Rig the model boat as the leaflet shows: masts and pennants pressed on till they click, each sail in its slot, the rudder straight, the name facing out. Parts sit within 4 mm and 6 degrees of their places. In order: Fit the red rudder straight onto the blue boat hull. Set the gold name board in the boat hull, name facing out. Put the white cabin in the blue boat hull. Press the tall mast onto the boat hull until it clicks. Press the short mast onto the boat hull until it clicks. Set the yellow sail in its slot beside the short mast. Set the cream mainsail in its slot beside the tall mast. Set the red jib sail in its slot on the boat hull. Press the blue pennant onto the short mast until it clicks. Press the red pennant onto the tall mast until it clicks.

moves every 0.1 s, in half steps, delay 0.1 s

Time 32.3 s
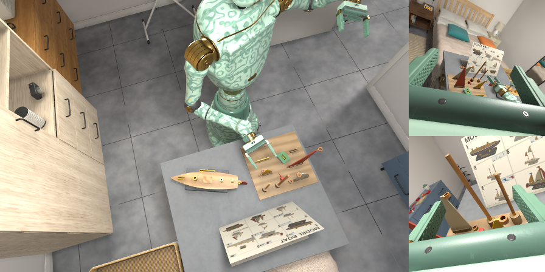C567 R564807336547514413413525457102e474789415 L650712449492513401404472504110e633757548

R501584550537514535500e537508523
R503574556535508533500e534506519
R505562556533502529500e528504517
R507550550527498525500e524504513
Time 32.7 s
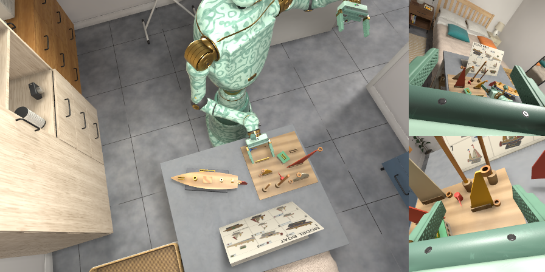C567 R563825347528546416404510473102e482791420 L650712449492513401404472504110e633757548

R505536542520496520500e518502510
R503522530514498512500e510502508
R502510514508498506500
R500504504
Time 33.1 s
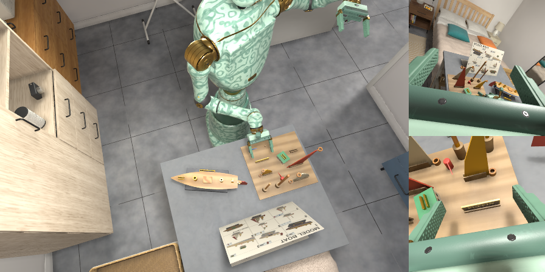C567 R564834356522562425404500473102e486792423 L650712449492513401404472504110e633757548

hold
hold
R506510492
R512524486
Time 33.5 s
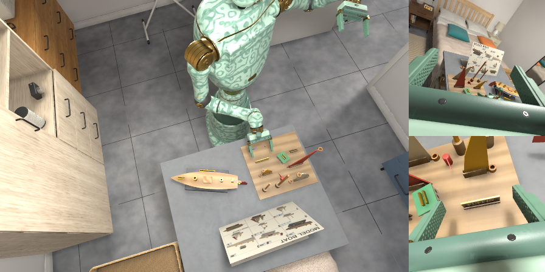C567 R565834356521564426404500472102e486792423 L650712449492513401404472504110e633757548

R512530484
R508530486
R504528486
R504528486
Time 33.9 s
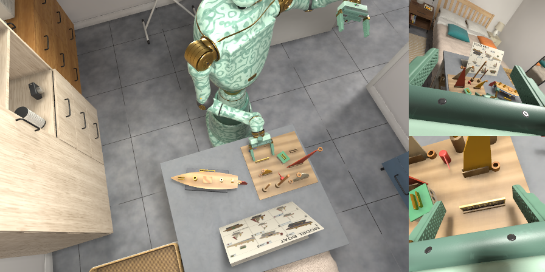C567 R567841353521564426404500472102e489791420 L650712449492513401404472504110e633757548

R504526486
R504522488
R502514494500500500500
hold
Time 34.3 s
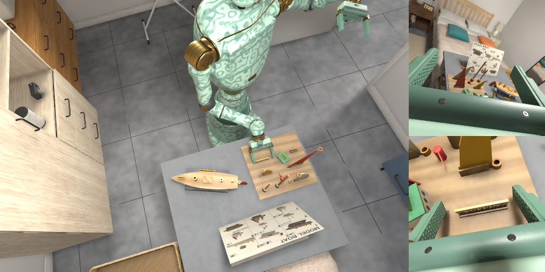C567 R567846350521564426404500472102e492791417 L650712449492513401404472504110e633757548

R500500502
R500500502500500500460
R500500500500500500460
R500500500500500500460
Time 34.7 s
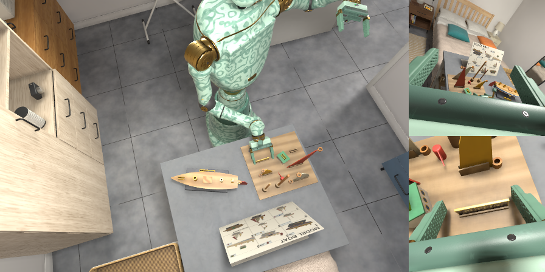C567 R567847350521563426404500472082e492791417 L650712449492513401404472504110e633757548

R500500500500500500490
R500500500500500500490
R500500500500500500490
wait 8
R500478502
R496460502
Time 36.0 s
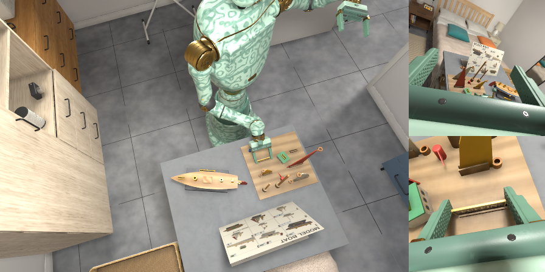C567 R567846350521563426404500472079e492791417 L650712449492513401404472504110e633757548

R478460509500502500500
R456468517500506500500
R430470520500508500500
R408474520500510500500
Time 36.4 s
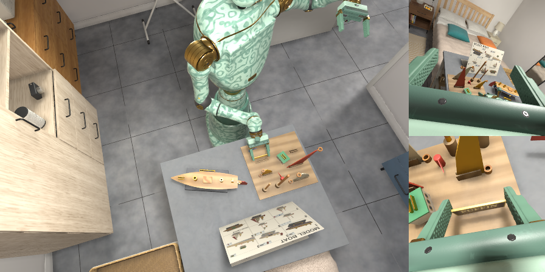C567 R561838353520564425403500474079e486791420 L650712449492513401404472504110e633757548

R396484504500514500500
R392496484498516500500
R391506468500516500500
R393510462500514500500
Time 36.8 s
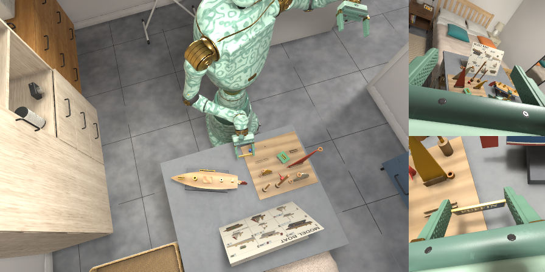C567 R539835352513563424401500484079e470790425 L650712449492513401404472504110e633757548

R393512462500514502500
R393512464500516502500
R393510464500516502500
R395510462500516500500
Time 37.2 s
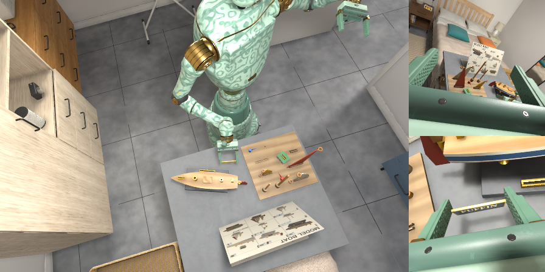C567 R515837344504564423400500495079e456785424 L650712449492513401404472504110e633757548

R397510464500516500500
R403510468500514500500
R423508474500510502500e472480499
R446504481500508502500
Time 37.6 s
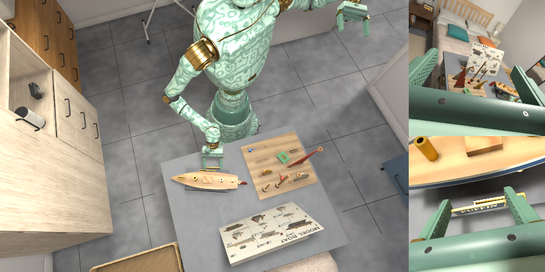C567 R493839336496563423400500505079e445778422 L650712449492513401404472504110e633757548

R472502491
hold
hold
hold
hold
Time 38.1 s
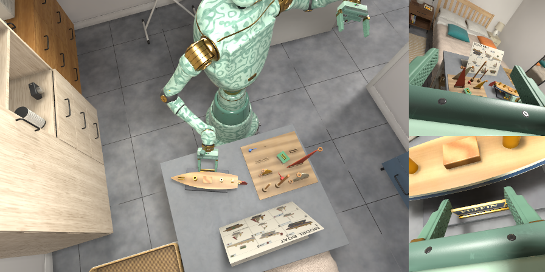C567 R488839334494563423400500508079e443777422 L650712449492513401404472504110e632757548

R498504500502500500500
R498508500504498500500
R498510500
R500510500
R500512500
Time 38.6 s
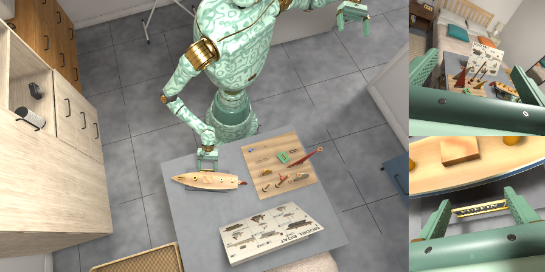C567 R488841334494565424400500507079e443776421 L650712449492513401404472504110e632757548

R500516502
R500516502
hold
hold
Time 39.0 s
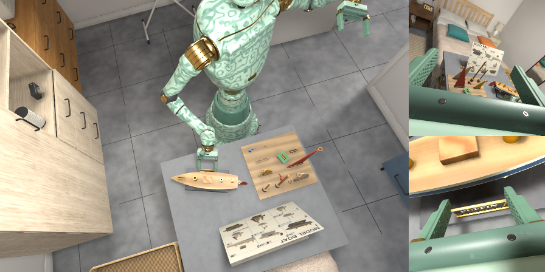C567 R488841334495564423400500507079e443777422 L650712449492513401404472504110e632757548

hold
R500504502
R500496502
R500490502
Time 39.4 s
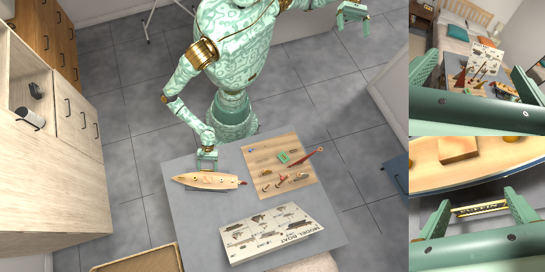C567 R488841334495564424400500507079e443777422 L650712449492513401404472504110e632757548

R500484502
hold
R500496500
hold
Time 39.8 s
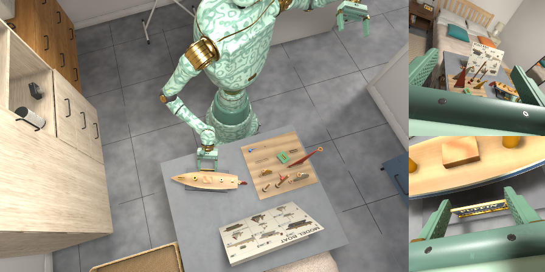C567 R488839335494565424400500507079e442776421 L650712449492513401404472504110e633757549

hold
R500504500
R500508500
R500508500
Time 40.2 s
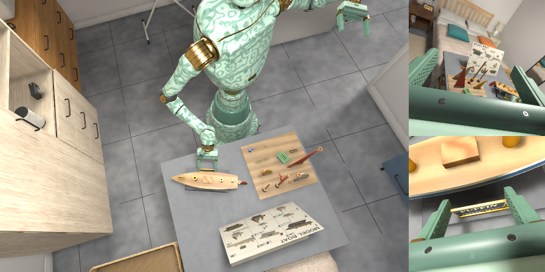C567 R488840334494565424400500507079e442776421 L650712449492513401404472504110e633757548

R500506500
R500506500
R500506500
R500506500500500500500
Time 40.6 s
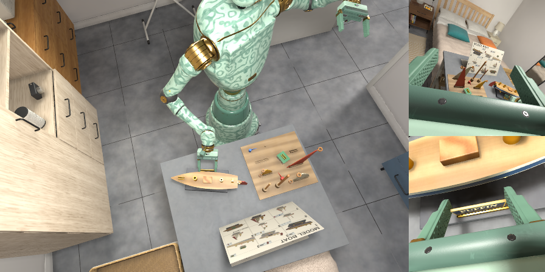C567 R488841334494564424400499507079e443777421 L650712449492513401404472504110e632757548

hold
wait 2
R500506500
R500510500
hold
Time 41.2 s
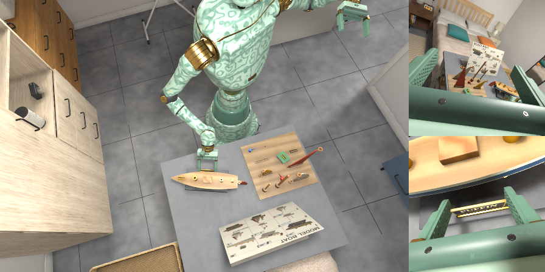C567 R488841334495564423400500507079e443777421 L650712449492513401404472504110e633757548

R500510500
hold
hold
R498502500500500502500
R494494500498500504500
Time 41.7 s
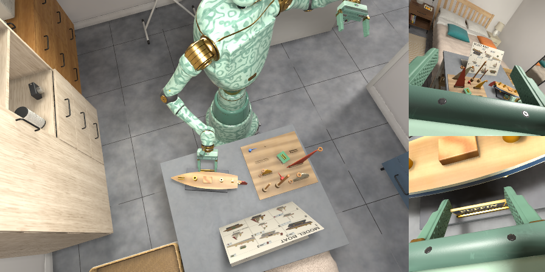C567 R488841334495564423400501507079e443777422 L650712449492513401404472504110e632757548

R494498500
R498504500
R500512500
R500514500
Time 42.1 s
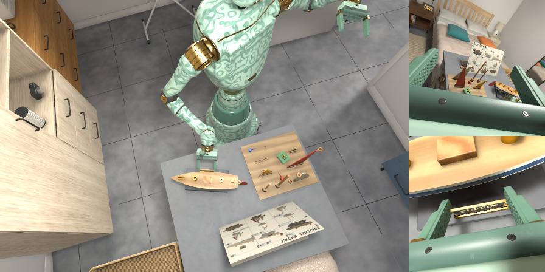C567 R487842334494563423400499507079e443777422 L650712449492513401404472504110e633757548

hold
R500506500
hold
hold
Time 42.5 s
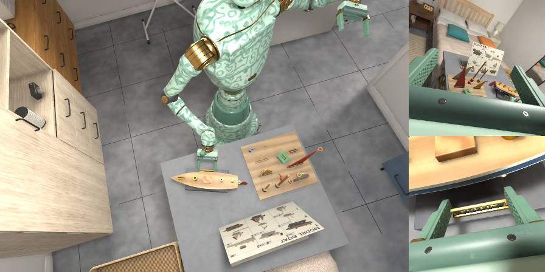C567 R487843334493563422400498507079e444777422 L650712449492513401404472504110e633757548

R500500500500500500500
hold
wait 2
R500500500500500500515
hold
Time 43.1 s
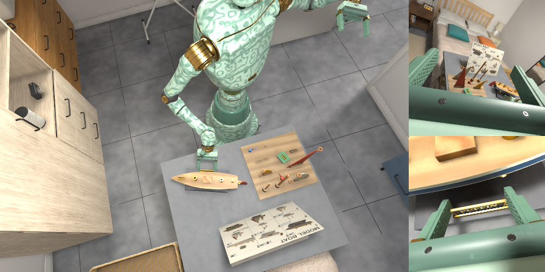C567 R487843334493563422400498507079e444777422 L650712449492513401404472504110e633757548

hold
hold
R500494504
R500478516500500498500
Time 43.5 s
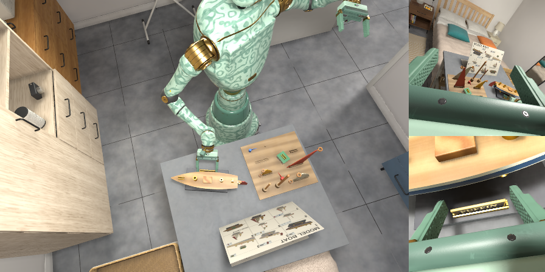C567 R487843334493563422400498507094e444777422 L650712449492513401404472504110e633757548

R501462524
R501458526
R500466520
R500482510
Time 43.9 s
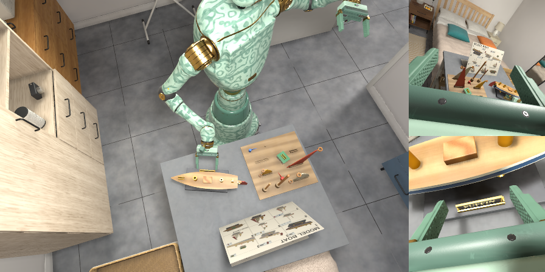C567 R487836339494563422400499507094e440775425 L650712449492513401404472504110e633757548

hold
hold
R520492504500496500500
R544484507502492500500
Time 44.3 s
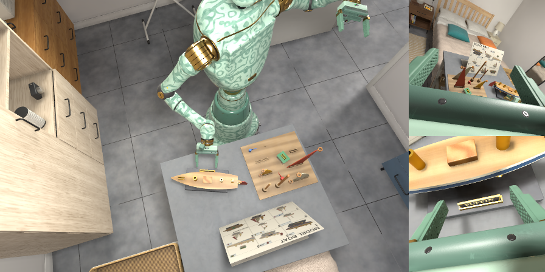C567 R487834340494563422400499507094e439774427 L650712449492513401404472504110e633757548

R568476510502488500500
R588470512500484498500
R598466514500482498500
R600464516500480500485
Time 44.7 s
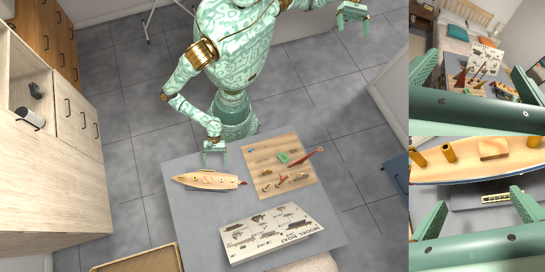C567 R502829342501563423400499498094e444777425 L650712449492513401404472504110e633757548

R596464514500480500500
R590466514500482500479
R572474510500486500500
R550482507500490498500
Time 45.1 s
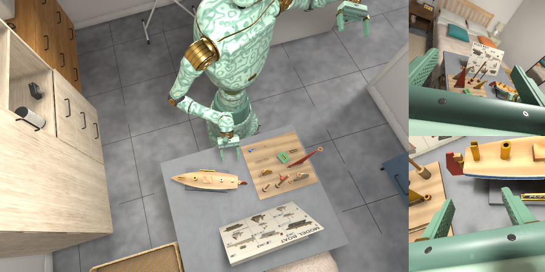C567 R523822345511564424401499484072e453783421 L650712449492513401404472504110e633757548

R526490503
hold
hold
hold
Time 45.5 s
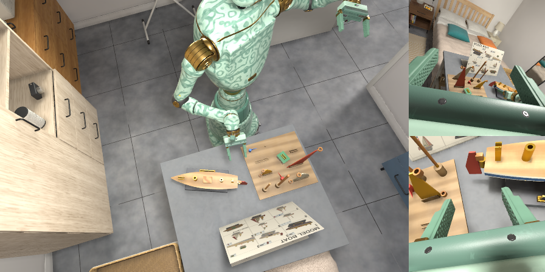C567 R530819346515563424402499480072e457784420 L650712449492513401404472504110e633757548

R502502502
R520510506502498498500
R552520511504492496500e528510485
R588532520508486494500e545512469
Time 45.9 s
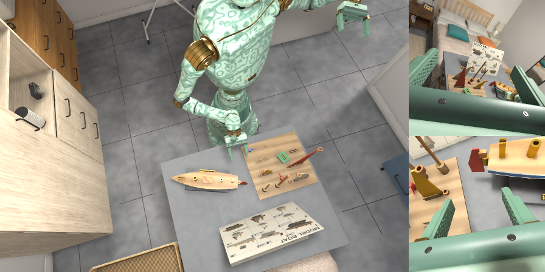C567 R533821347517564425402501479072e458785419 L650712449492513401404472504110e632757548

R617538529510482492500e561512457
R635540535508478492500e575508448
R643538539506474494500e583502440
R639532539504474496500e587494434
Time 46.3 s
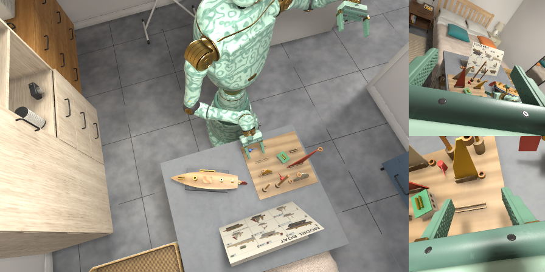C567 R560829354530567432406507465072e471787411 L650712449492513401404472504110e633757549

R625526531500474500500e587486434
R604518518494476504500e581478438
R582512506490478504500e571472446
R560506497490484504500e555472455
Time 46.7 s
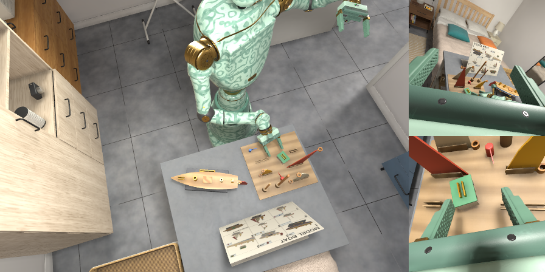C567 R585835359541565436414505449072e491785398 L650712449492513401404472504110e633757548

R540502491492488504500e541478467
R522502491496492504500e524486479
R508500496
R500498500500500500500
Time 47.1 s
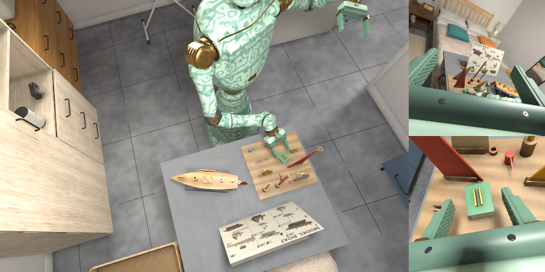C567 R593835357544563436418499443072e500780391 L650712449492513401404472504110e632757548

hold
R500500500
R502502498
R506512494
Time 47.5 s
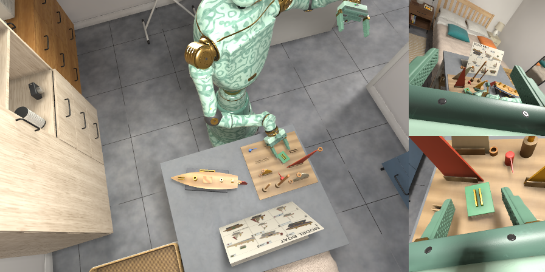C567 R593835357544563436418500443072e500780391 L650712449492513401404472504110e632757548

R510522488500502498500
R512526486
R510528488
R508528488
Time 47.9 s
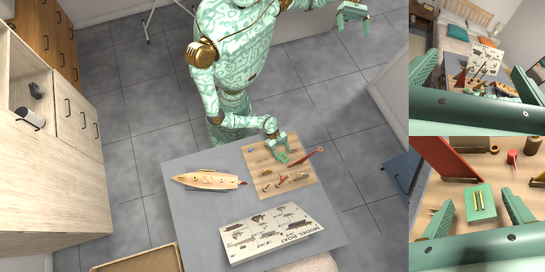C567 R595840355544563436417500444072e504780391 L650712449492513401404472504110e632757548

R508528488
R508526490
R508524490
R504516494
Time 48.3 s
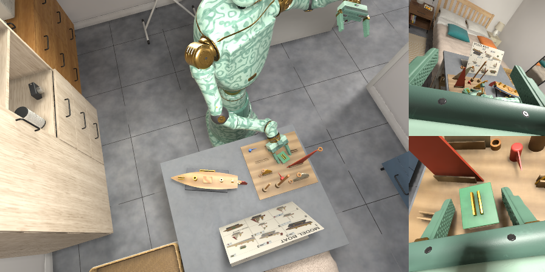C567 R597846352544563436417500444072e508779392 L650712449492513401404472504110e632757548

hold
hold
R500500500500500500460
R500500500500500500460
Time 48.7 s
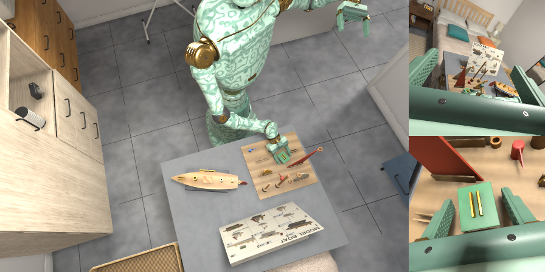C567 R597848352544563436417500444068e510779393 L650712449492513401404472504110e632757548

R500498502500500500460
R500498500500500500490
R500500500500500500490
R500500500500500500490
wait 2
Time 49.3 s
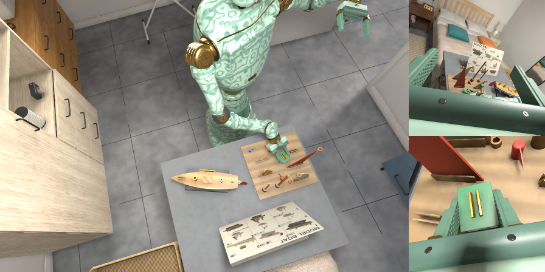C567 R597848352544563436417500444047e510779393 L650712449492513401404472504110e632757548

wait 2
R500480500
R496462500
R482464496500496500500
R464474493500490500500
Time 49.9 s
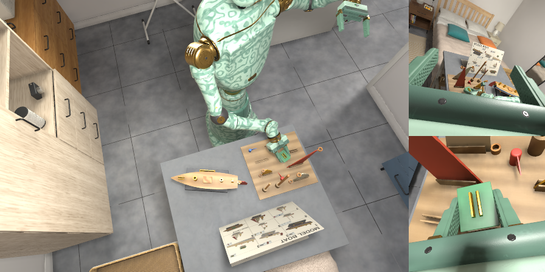C567 R597843352544563436417500444047e508779391 L650712449492513401404472504110e632757548

R438478489500484500500
R418480486500480500500
R408480482500478500500
R404478482500476500500
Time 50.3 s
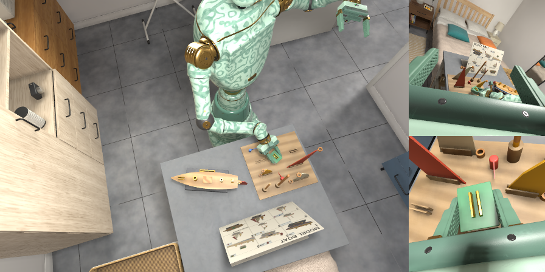C567 R582837349551563442425500434047e490776383 L650712449492513401404472504110e632757548

R404478482500476500500
R404478482502476500500
R402478482502474500500
R402478482500474500500
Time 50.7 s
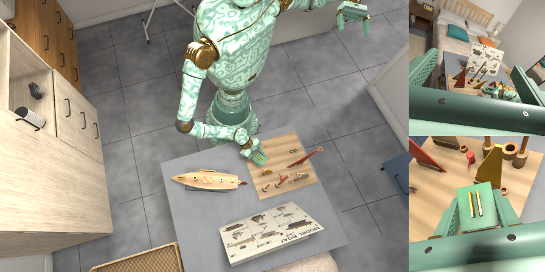C567 R561832345561563452438500421047e467765375 L650712449492513401404472504110e632757548

R402478482500476500500
R402476482500476500500
R402476482500476500500
R404476482502476498500
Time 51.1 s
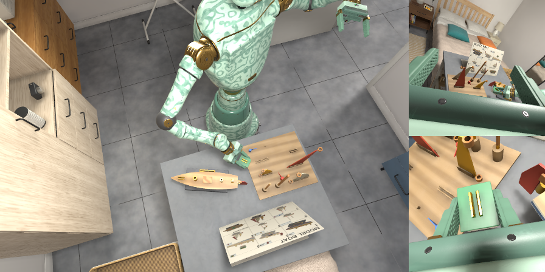C567 R540826341569563464454499411047e449749373 L650712449492513401404472504110e632757548

R406480482502476500500
R406480482500476500500
R406480482500478500500e453474537
R400480480500478500500e465464523
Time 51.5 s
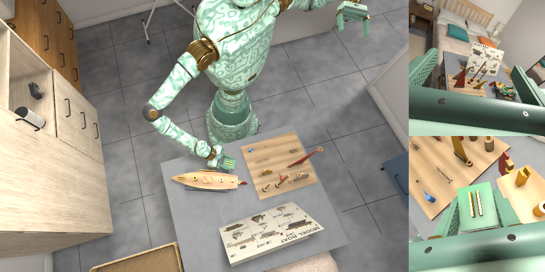C567 R519822338574564478471500404047e435739379 L650712449492513401404472504110e632757548

R403480474500476498500e480466508
R407486466500478498500
R425500450498482500500
R447518435498488500500
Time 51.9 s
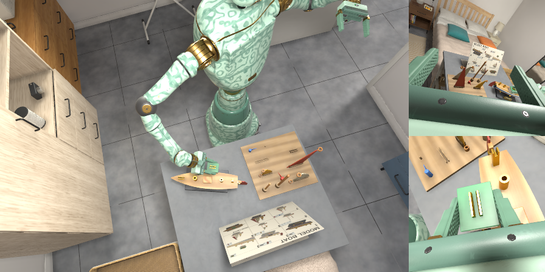C567 R499818332577563490487500401047e430732382 L650712449492513401404472504110e632757548

R471526437500494500500
R489524450
R497514472
R500506490
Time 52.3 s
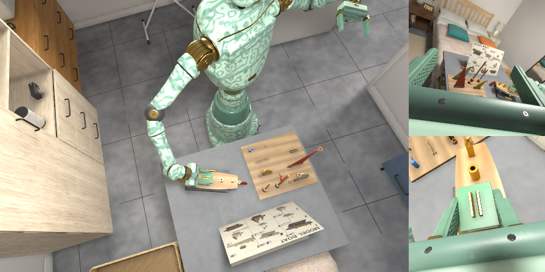C567 R493822320577563494492500400047e437743380 L650712449492513401404472504110e632757549

hold
R500500500
hold
R500500502500498498500
R498500506498498496500
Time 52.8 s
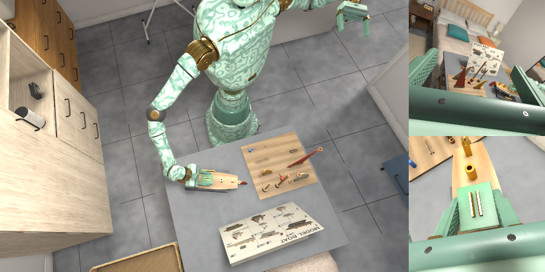C567 R493823320577563493491500400047e438744380 L650712449492513401404472504110e632757549

R498504506
R500508502
R502508500
R502508500
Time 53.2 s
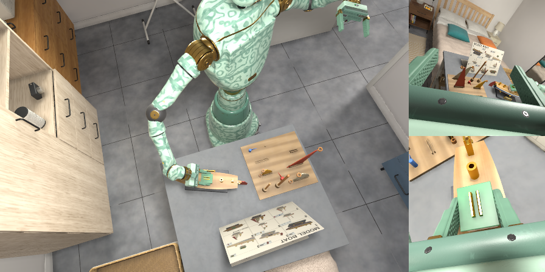C567 R493824320578562493492499400047e438746380 L650712449492513401404472504110e632757549

R500510500
R500510500
hold
hold
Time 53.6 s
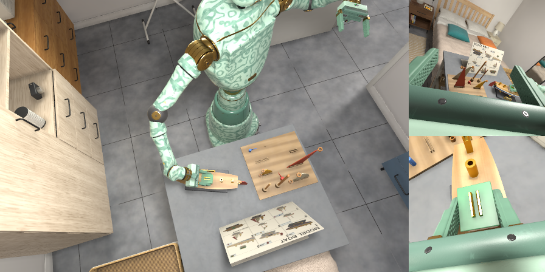C567 R493826320578562493492499400047e439748380 L650712449492513401404472504110e632757549

R500500500500500500515
hold
hold
hold
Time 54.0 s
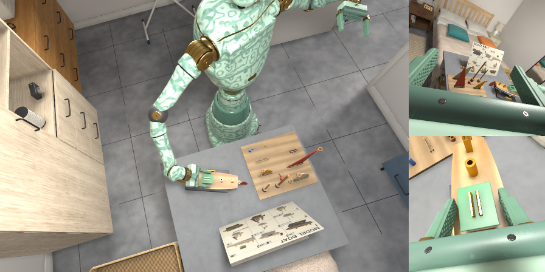C567 R493826320578562494492499400062e439748380 L650712449492513401404472504110e632757549

hold
R490484502
R476464503
R470442501
R472428503
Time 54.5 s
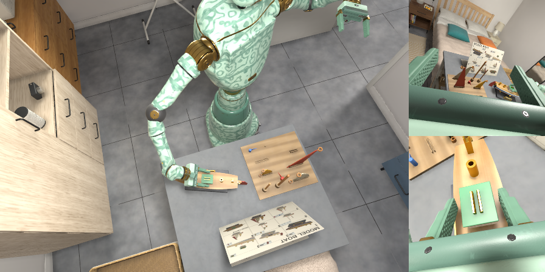C567 R490822321578562493492499400062e437744380 L650712449492513401404472504110e632757548

R482430502
R492444502
R500466500
hold
